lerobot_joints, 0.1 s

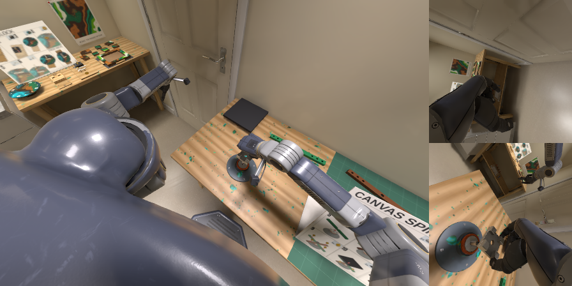R joints 19 54 -87 103 38 -61 -10, 420 89 135, 38 -5 -92, 11 99 -1, 34, tips 15 13 124, 15 78 125, 6 45 63, -10 43 56, -22 42 51. L joints 69 73 -87 54 33 -65 36, 490 672 133, -30 30 -90, -70 -71 0, 48, tips 15 -3 125, 15 -90 125, 6 -44 74, -10 -40 66, -21 -39 60. Torso joints 628. Base. Head 34 57. Camera 91 41 676, 44 30 -84, 56 -83 0
{"right_j1.pos": 19.2, "right_j2.pos": 53.5, "right_j3.pos": -86.5, "right_j4.pos": 102.5, "right_j5.pos": 37.8, "right_j6.pos": -61.3, "right_j7.pos": -9.8, "right_grip.pos": 35, "right_thumb_x.pos": 14.9, "right_thumb_y.pos": 12.6, "right_thumb_z.pos": 124.4, "right_index_x.pos": 14.6, "right_index_y.pos": 77.7, "right_index_z.pos": 125.2, "right_middle_x.pos": 6.1, "right_middle_y.pos": 44.8, "right_middle_z.pos": 62.8, "right_ring_x.pos": -10.5, "right_ring_y.pos": 42.7, "right_ring_z.pos": 56.0, "right_little_x.pos": -22.0, "right_little_y.pos": 41.9, "right_little_z.pos": 50.8, "left_j1.pos": 68.6, "left_j2.pos": 73.4, "left_j3.pos": -87.4, "left_j4.pos": 54.3, "left_j5.pos": 32.6, "left_j6.pos": -64.7, "left_j7.pos": 35.8, "left_grip.pos": 50, "left_thumb_x.pos": 15.1, "left_thumb_y.pos": -3.4, "left_thumb_z.pos": 124.5, "left_index_x.pos": 14.9, "left_index_y.pos": -89.5, "left_index_z.pos": 125.4, "left_middle_x.pos": 6.2, "left_middle_y.pos": -43.6, "left_middle_z.pos": 74.2, "left_ring_x.pos": -9.6, "left_ring_y.pos": -40.4, "left_ring_z.pos": 65.9, "left_little_x.pos": -21.5, "left_little_y.pos": -39.2, "left_little_z.pos": 59.7, "t1.pos": 628.5, "forward.pos": 0.0, "left.pos": 0.0, "turn_left.pos": 0.0, "pan.pos": 34.1, "tilt.pos": 57.3}

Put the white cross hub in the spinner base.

{"right_j1.pos": 20.5, "right_j2.pos": 51.1, "right_j3.pos": -88.7, "right_j4.pos": 101.2, "right_j5.pos": 35.6, "right_j6.pos": -58.6, "right_j7.pos": -10.7, "right_grip.pos": 20, "right_thumb_x.pos": 16.4, "right_thumb_y.pos": 33.7, "right_thumb_z.pos": 121.4, "right_index_x.pos": 17.5, "right_index_y.pos": 57.2, "right_index_z.pos": 121.1, "right_middle_x.pos": 6.1, "right_middle_y.pos": 44.8, "right_middle_z.pos": 62.7, "right_ring_x.pos": -10.7, "right_ring_y.pos": 43.0, "right_ring_z.pos": 55.9, "right_little_x.pos": -21.6, "right_little_y.pos": 41.9, "right_little_z.pos": 50.7, "left_j1.pos": 68.6, "left_j2.pos": 73.4, "left_j3.pos": -87.4, "left_j4.pos": 54.3, "left_j5.pos": 32.6, "left_j6.pos": -64.6, "left_j7.pos": 35.9, "left_grip.pos": 50, "left_thumb_x.pos": 15.3, "left_thumb_y.pos": -3.2, "left_thumb_z.pos": 124.6, "left_index_x.pos": 15.0, "left_index_y.pos": -90.1, "left_index_z.pos": 125.4, "left_middle_x.pos": 6.2, "left_middle_y.pos": -43.5, "left_middle_z.pos": 74.4, "left_ring_x.pos": -9.6, "left_ring_y.pos": -40.4, "left_ring_z.pos": 65.4, "left_little_x.pos": -21.3, "left_little_y.pos": -39.2, "left_little_z.pos": 59.7, "t1.pos": 628.6, "forward.pos": 0.0, "left.pos": 0.0, "turn_left.pos": 0.0, "pan.pos": 34.1, "tilt.pos": 57.3}
